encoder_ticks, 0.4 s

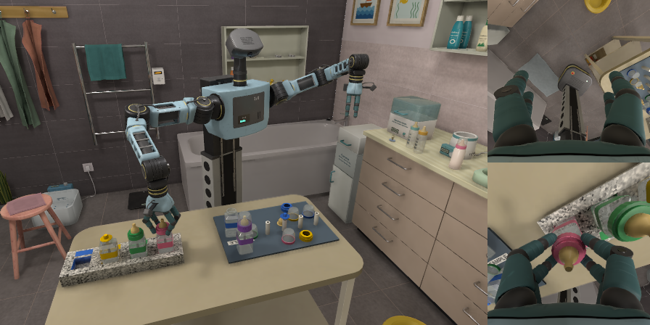R joints 63 101 -79 91 -85 74 -49, 336 -591 124, 0 0 -100, -79 -62 0, 32, tips 19 -24 131, 19 25 131, -19 24 131, -19 -24 131. L joints 130 70 -106 99 -73 109 -29, 428 364 369, 0 0 -100, 52 -86 0, 112, tips 19 66 131, 19 -66 131, -19 -66 131, -19 66 131. Torso joints 722. Base. Camera 1149 -941 757, -68 60 -42, 66 75 0
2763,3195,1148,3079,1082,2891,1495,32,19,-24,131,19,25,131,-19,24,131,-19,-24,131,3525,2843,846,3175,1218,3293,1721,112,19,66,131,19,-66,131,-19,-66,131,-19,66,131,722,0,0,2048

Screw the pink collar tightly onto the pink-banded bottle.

2785,3195,1129,3078,1078,2893,2247,17,19,-17,129,19,13,127,-19,13,127,-19,-12,127,3525,2843,846,3175,1218,3293,1721,112,19,66,131,19,-66,131,-19,-66,131,-19,66,131,722,0,0,2048
